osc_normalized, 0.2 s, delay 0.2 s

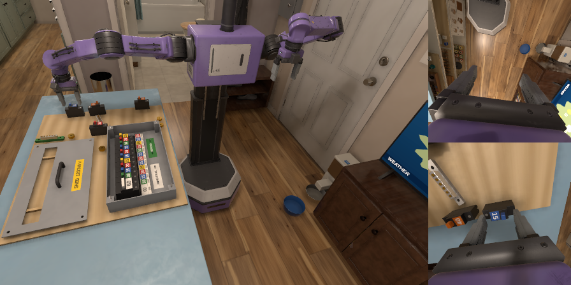R -6 -744 908, 0 0 -100, -1 -100 0, 58. L 301 197 1134, 0 0 -100, 0 100 0, 94. Base. Camera 1115 -430 1562, -70 28 -66, 30 95 9

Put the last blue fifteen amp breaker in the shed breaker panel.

[-0.003, 0.001, -0.005, 0.000, 0.000, 0.000, -0.24, 0.000, 0.000, 0.000, 0.000, 0.000, 0.000, -1.00, 0.000, 0.000, 0.000]
